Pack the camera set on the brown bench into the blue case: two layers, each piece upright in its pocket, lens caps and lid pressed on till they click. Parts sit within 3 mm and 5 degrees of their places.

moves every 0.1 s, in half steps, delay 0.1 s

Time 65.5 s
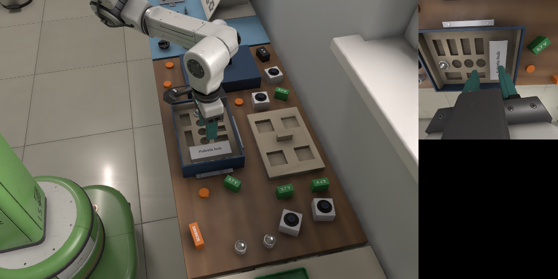C552 R494683403500600500535500406040e434626465

R525494394500484500500e564542420
R527498392500486500500e550542408
R527504392500486500500e532542392
R527508392500486500500e518536384
R525512394500486497500e509528382
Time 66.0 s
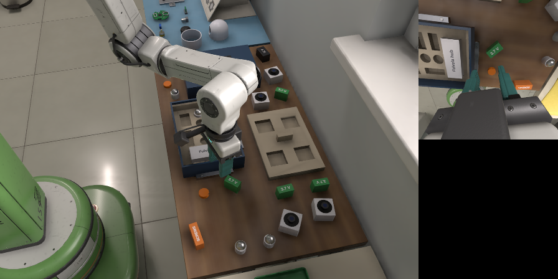C552 R501683375499600500548500412040e447638441

R525516394500486497500
R527518395499484499500
R526520397500486500500
R523520408501488499500
R521520420500488497500
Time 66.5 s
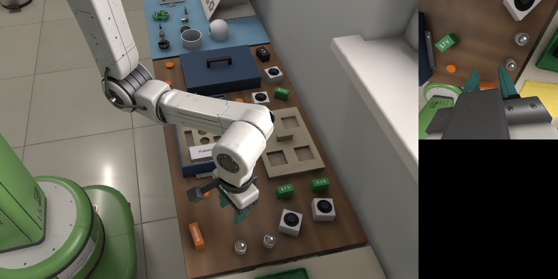C552 R507687347499600500559501419040e448643407

R518522441500490497500
R512522460500492497500e503492460
R507520477
R505514488499496499500
R503508497
